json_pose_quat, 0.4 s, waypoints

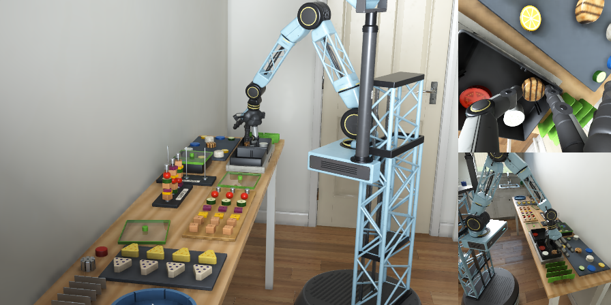R 650 13 937, 21 -12 -97, 84 -48 25, 41, tips 0 -35 176, 30 126 155, 0 30 192, -30 126 155. Base. Camera -1099 2315 1688, 61 -75 -27, -77 -63 0
{"arm": {"position": [0.650, 0.013, 0.937], "rotation": [0.107, 0.859, 0.497, 0.063], "gripper": 0.041, "thumb": [0.000, -0.035, 0.176], "index": [0.030, 0.126, 0.155], "middle": [0.000, 0.030, 0.192], "ring": [-0.030, 0.126, 0.155]}, "base": [0.000, 0.000, 0.000]}

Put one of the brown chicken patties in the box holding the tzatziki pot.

{"arm": {"position": [0.651, 0.012, 0.931], "rotation": [0.107, 0.859, 0.497, 0.064], "gripper": 0.026, "thumb": [0.000, -0.032, 0.176], "middle": [0.000, 0.025, 0.191]}}
